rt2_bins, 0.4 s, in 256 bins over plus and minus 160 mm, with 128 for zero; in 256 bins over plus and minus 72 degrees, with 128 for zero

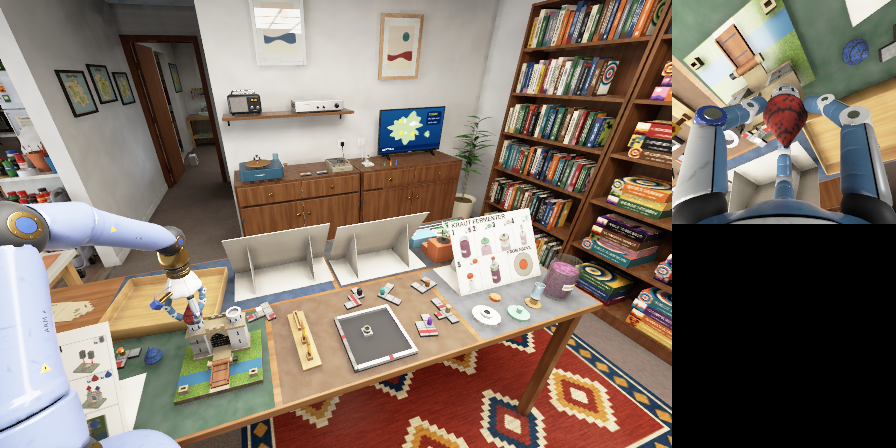R 496 -59 187, -1 1 -100, 88 48 0, 47, tips 0 -30 146, 28 17 147, -27 16 146. Base. Camera -207 -302 801, 85 -24 -47, -29 -96 -2

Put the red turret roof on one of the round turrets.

0 129 128 125 127 127 128 198 128 128 128 128 128 128 128 128 128 128 128 128
